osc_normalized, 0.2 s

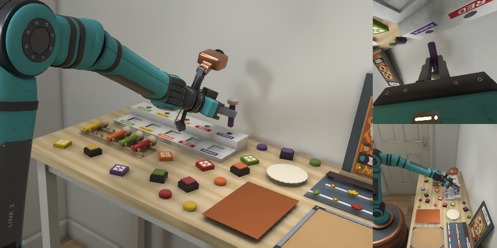R 875 -31 909, 83 -40 -38, 43 90 -1, 16. Base. Camera -275 -630 1380, 78 51 -37, 56 -83 5

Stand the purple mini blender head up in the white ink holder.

[0.000, -0.001, -0.018, -0.005, -0.013, 0.005, 0.85, 0.000, 0.000, 0.000]
